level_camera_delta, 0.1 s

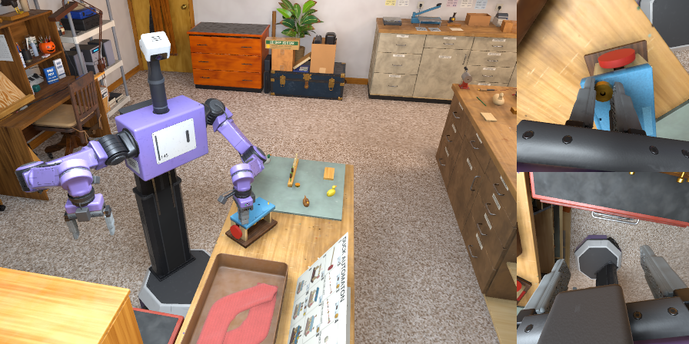R -504 796 867, 0 100 0, -99 0 -15, 94. L -67 998 1153, -1 100 0, -38 0 92, 22. Base. Camera 1130, 0 56 83, 100 1 0

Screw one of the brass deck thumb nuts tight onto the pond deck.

R500500500 L500499500500500500478 B500500500
